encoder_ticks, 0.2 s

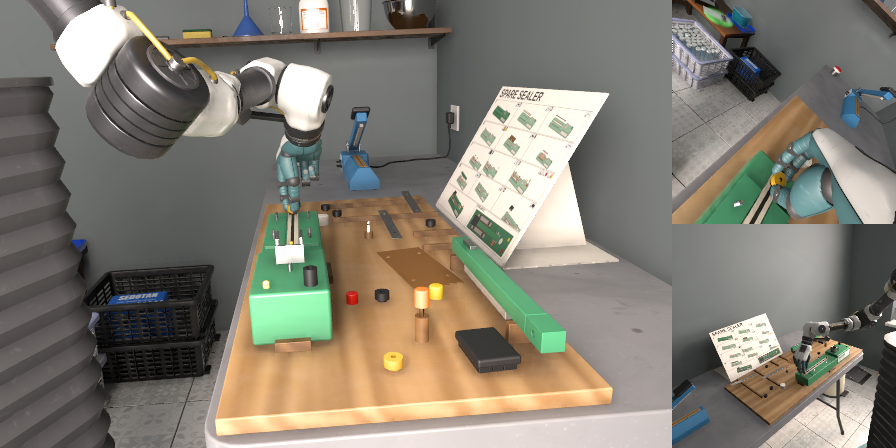R joints -4 41 105 59 -64 -32, 407 -352 90, -1 0 -100, 79 61 0, 9, tips 15 35 124, 25 59 125, 6 58 125, -10 40 62, -21 39 56. Torso joints 397. Base. Camera -435 -810 315, 88 39 -27, 40 -92 -5
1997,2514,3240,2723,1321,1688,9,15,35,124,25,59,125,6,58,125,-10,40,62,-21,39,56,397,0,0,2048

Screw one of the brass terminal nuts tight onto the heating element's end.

1950,2463,3295,2513,1366,1958,0,19,66,110,21,43,119,5,45,118,-10,40,59,-20,40,55,397,0,0,2048
